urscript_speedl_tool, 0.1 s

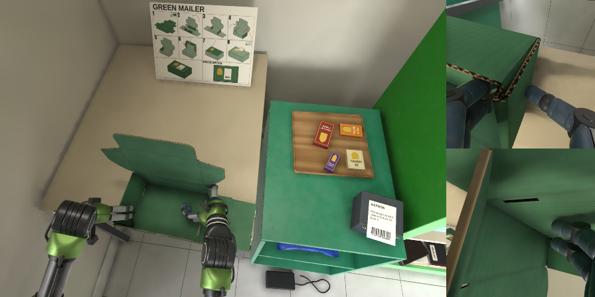R -121 825 287, -56 56 62, -60 25 -76, 77, tips 0 -52 145, 12 42 145, -12 42 146. L -345 817 240, 38 88 30, -92 33 20, 18, tips 0 13 141, 12 -21 146, -12 -22 147. Base. Camera 859, -3 87 49, 100 4 0

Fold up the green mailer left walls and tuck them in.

speedl(in_tool([0.000, 0.000, 0.000, 0.00, 0.00, 0.00]), a=5) # right
rq_move(105) # right
set_thumb([0.000, 0.000, 0.000]) # right
set_index([0.000, 0.000, 0.000]) # right
set_middle([0.000, 0.000, 0.000]) # right
speedl(in_tool([-0.001, -0.003, 0.003, -0.05, 0.03, 0.02]), a=5) # left
rq_move(223) # left
set_thumb([0.000, 0.000, 0.000]) # left
set_index([0.000, 0.000, 0.000]) # left
set_middle([0.000, 0.000, 0.000]) # left
set_base([0.000, 0.000, 0.00])
